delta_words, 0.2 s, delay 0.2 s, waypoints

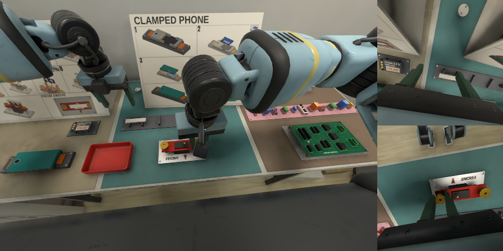R 28 350 176, 0 100 -1, -99 0 -16, 22. L -239 330 318, 0 100 0, 100 0 9, 80. Base. Camera 406, 0 83 56, 100 0 0

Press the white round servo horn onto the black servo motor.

R right 1 away 2 cw 28 tipright 1 close 22 L up 1 away 1 tipaway 0 B500499500
